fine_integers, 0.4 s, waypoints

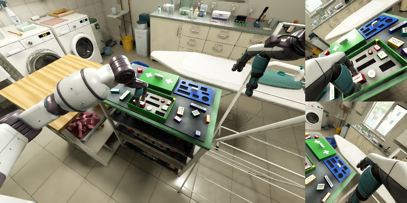R 606 -282 277, 0 0 -100, 100 0 0, 119, tips 21 -14 152, 30 130 154, 6 130 155. L 616 141 54, -24 5 -97, -93 28 25, 11, tips 22 -36 153, 23 -80 155, 9 -55 80. Camera 194 11 575, 64 9 -77, 14 -99 0
60567,-28174,27695,22209,22201,-5,11900,2127,-1357,15191,2996,12957,15361,573,13024,15452,61560,14142,5436,17700,-23789,-2798,1118,2159,-3608,15331,2325,-8011,15540,908,-5521,8032

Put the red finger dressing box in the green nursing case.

60594,-28212,27669,22212,22202,5,11900,2125,-1353,15192,2996,12954,15362,572,13023,15453,61640,13881,5345,17942,-23991,-3087,0,2233,-4132,15224,2417,-7454,15421,908,-5554,8191
